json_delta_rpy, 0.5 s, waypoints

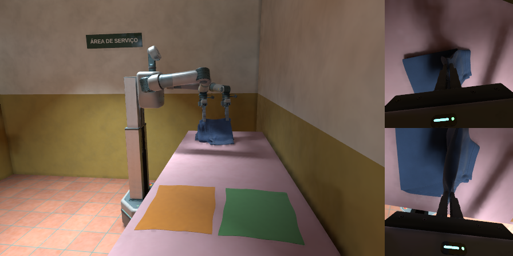R 495 -53 993, 5 -26 -96, 19 -94 27, 7. L 688 -13 993, 6 -26 -96, 19 -95 27, 7. Base. Camera 583 -2041 1371, -9 97 -22, 100 9 -2

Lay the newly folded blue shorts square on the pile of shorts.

{"right": {"position": {"x": -3.7, "y": 19.0, "z": -6.7}, "rotation": {"roll": -1.6, "pitch": -0.4, "yaw": 0.0}}, "left": {"position": {"x": -3.6, "y": 19.0, "z": -7.0}, "rotation": {"roll": -2.0, "pitch": 0.1, "yaw": -0.1}, "grip": 0.05}}
